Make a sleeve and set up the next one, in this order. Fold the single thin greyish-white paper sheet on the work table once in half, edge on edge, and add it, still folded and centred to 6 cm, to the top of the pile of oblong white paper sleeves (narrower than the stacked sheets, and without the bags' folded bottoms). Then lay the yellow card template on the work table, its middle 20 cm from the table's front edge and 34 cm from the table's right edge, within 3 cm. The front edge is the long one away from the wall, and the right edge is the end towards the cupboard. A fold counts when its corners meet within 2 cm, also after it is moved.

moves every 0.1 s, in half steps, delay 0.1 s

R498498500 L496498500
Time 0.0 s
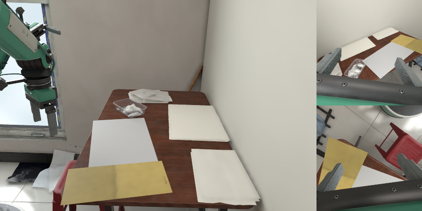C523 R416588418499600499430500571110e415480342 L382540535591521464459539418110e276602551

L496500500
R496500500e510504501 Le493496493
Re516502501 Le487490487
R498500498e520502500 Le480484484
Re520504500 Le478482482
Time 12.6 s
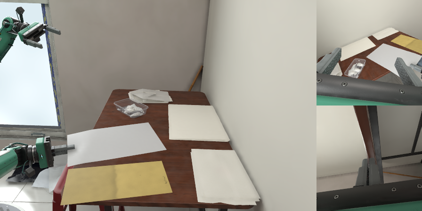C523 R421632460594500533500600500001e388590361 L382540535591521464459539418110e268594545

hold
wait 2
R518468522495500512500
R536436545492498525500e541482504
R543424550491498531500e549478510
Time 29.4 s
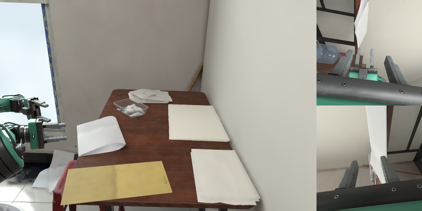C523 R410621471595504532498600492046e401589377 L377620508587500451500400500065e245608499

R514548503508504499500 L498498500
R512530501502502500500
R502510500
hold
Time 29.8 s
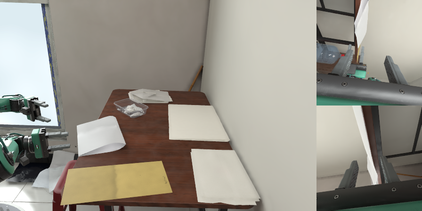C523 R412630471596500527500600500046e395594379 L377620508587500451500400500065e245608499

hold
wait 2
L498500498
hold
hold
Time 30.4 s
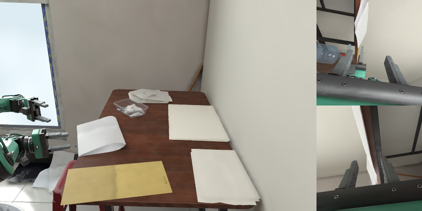C523 R412631471596500527500600500046e395594379 L377620508587500451500400500065e245608499

hold
R520498504500496500500
R539500508500492500500
R547500510
R543500512502496500500
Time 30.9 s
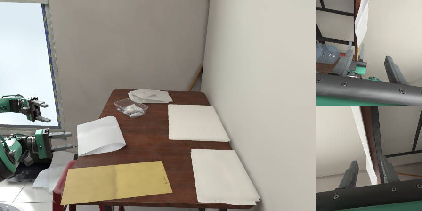C523 R416631472595500530500600500046e398592378 L377620508587500451500400500065e245608499

R539500512
R533500509
R519498506
hold
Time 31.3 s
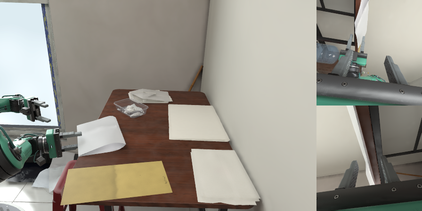C523 R425631475595500532500600501046e401590379 L377620508587500451500400500065e245608499

hold
R498498500500500500460
R498498500500500500460
R498498500500500500460
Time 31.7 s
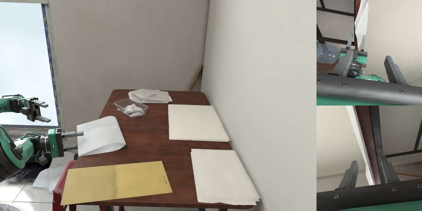C523 R426631475595500532500600501044e401590379 L377620508587500451500400500065e245608499

R498498498500500500478
hold
hold
hold
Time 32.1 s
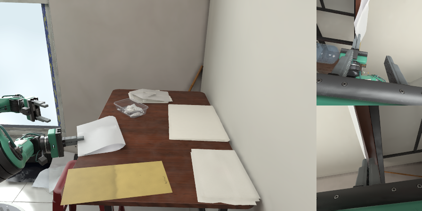C523 R426631475595500532500600501002e401590379 L377620508587500451500400500065e245608499

hold
R500492500
R500462500e518486494
R504430498e527476486
R521424488500502500500e532470477
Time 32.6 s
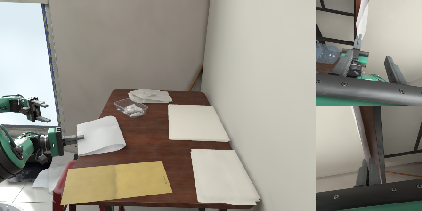C523 R426628475595500532500600500002e403589378 L377620508587500451500400500065e245608499

R542432480500504500500
R570446470500506502500
R589458460498508502500
R598466455498508502500
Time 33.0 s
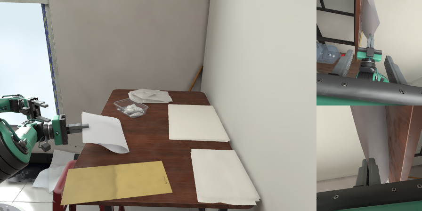C523 R435614471596502529498600500002e410581372 L377620508587500451500400500065e245608499

R600468455500508504500e539442464
R600468455500508504500e537440468
R602466455498510504500
R602468455498510504500
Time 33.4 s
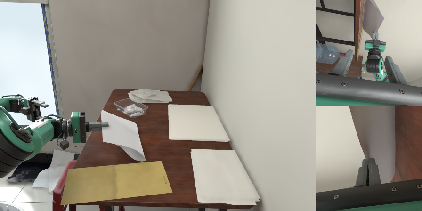C523 R458608461597504524496600500002e418569364 L377620508587500451500400500065e244608499

R600468455500508504500
R600474453500508504500
R602482453498508504500e519456486
R602492455498508504500e517466492
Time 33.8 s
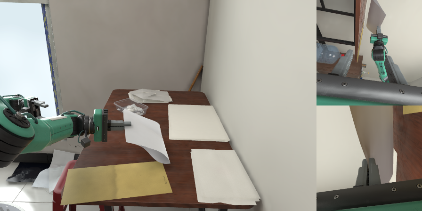C523 R480602451598507517493600499002e422558358 L377620508587500451500400500065e244608499

R602500455500510504500e514478499
R604504452500510504500
R604506452498508504500
R602506455500508502500
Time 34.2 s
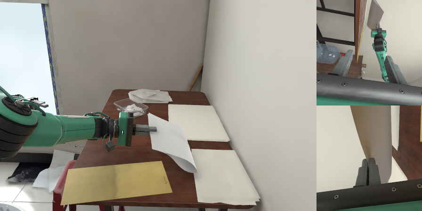C523 R504602441599510510490599500002e426553357 L377620508587500451500400500065e244608499

R602506455500508502500
R602508455498508504500
R596510457499508506500e515504533
R577518465501508510500
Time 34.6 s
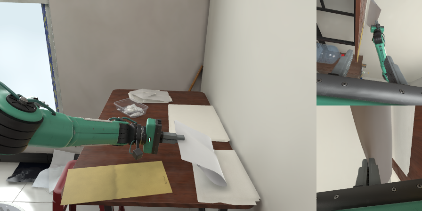C523 R527604431599512504488599500002e427553361 L377620508587500451500400500065e244608499

R554530473499506516500
R527546486500502526500
R508552495501500532500
R496552500499500534500
